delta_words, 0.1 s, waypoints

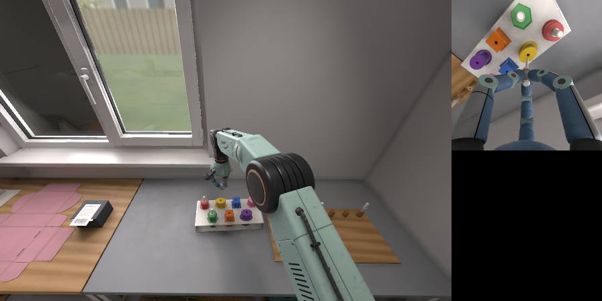R -20 591 548, -2 100 -2, -38 1 92, 7, tips 0 -12 146, 9 5 146, -11 6 146. Base. Camera 799, 0 58 81, 100 0 0

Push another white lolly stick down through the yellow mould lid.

R left 2 down 3 away 1 tipaway 0 close 7t500506497i492495495m508495496 B500500500
